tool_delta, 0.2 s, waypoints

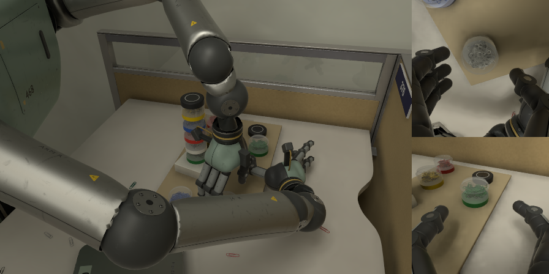R 145 551 663, -11 19 98, 99 -7 13, 83, tips 0 -51 145, 23 101 131, 0 50 147, -23 101 131. L 25 528 527, 0 100 1, 71 -1 70, 75, tips 0 48 145, 23 -45 147, 0 -45 147, -23 -45 147. Base. Camera 609, -3 59 81, 100 5 0

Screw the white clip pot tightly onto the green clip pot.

R502492525500500500501t500500500i500503497m500500500r500502498 L503498520500500500501t500500500i500500500m500500500r500500500 B500500500
